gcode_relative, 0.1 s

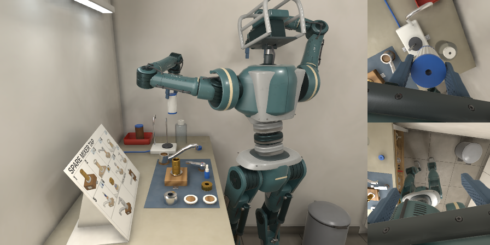R 320 -146 533, 0 0 -100, 0 -100 0, 110. L 429 332 324, 17 10 -98, 51 -86 0, 53. Base. Camera -826 674 570, 91 -30 -30, -32 -95 -2

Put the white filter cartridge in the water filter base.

T2 G91 G1 X-3.3 Y6.1 Z-1.2 A0.0 B0.0 C0.0 S43.6
